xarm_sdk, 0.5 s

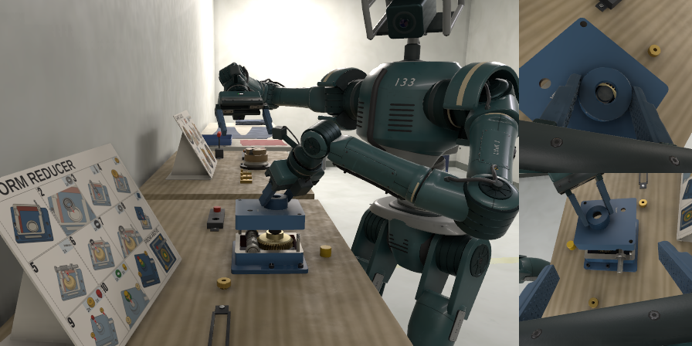R 382 -207 280, 20 74 -65, 96 -27 0, 110. L 413 -30 144, 0 -71 -71, -100 0 0, 54. Base. Camera 958 761 392, -52 -83 -20, -85 53 1
right.set_servo_cartesian([382.3, -207.1, 279.7, -179.7, -49.8, 74.3])
right.set_gripper_position(850)
left.set_servo_cartesian([412.7, -29.7, 143.9, 179.9, -45.2, -89.9])
left.set_gripper_position(414)
base.move(0.0, 0.0, 0.0)

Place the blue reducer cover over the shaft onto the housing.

right.set_servo_cartesian([381.9, -207.1, 280.0, -179.8, -49.8, 74.3])
left.set_servo_cartesian([410.6, -32.7, 136.1, 179.9, -45.2, -90.4])
left.set_gripper_position(338)
base.move(0.0, 0.2, 0.0)
